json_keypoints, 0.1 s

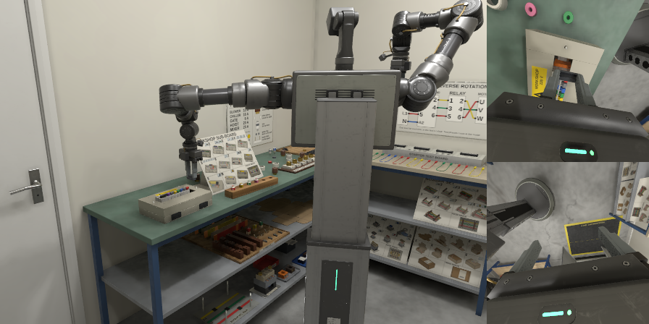R 417 -259 532, 0 0 -100, 90 -44 0, 110. L 203 647 147, 0 0 -100, -49 -87 0, 31. Base. Camera -1358 92 635, 95 19 -25, 19 -98 -1
{"right": {"points": [417.5, -259.1, 651.6, 358.6, -230.7, 531.8, 475.6, -287.4, 531.3]}, "left": {"points": [202.6, 646.6, 267.2, 190.3, 624.4, 147.2, 215.0, 668.6, 147.2]}, "base": [0.0, 0.0, 0.000]}

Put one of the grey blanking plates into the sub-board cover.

{"right": {"points": [417.9, -259.1, 651.5, 359.0, -230.7, 531.7, 476.0, -287.4, 531.2]}, "left": {"points": [196.3, 654.1, 267.0, 191.3, 645.8, 147.0, 201.0, 663.3, 147.0]}}
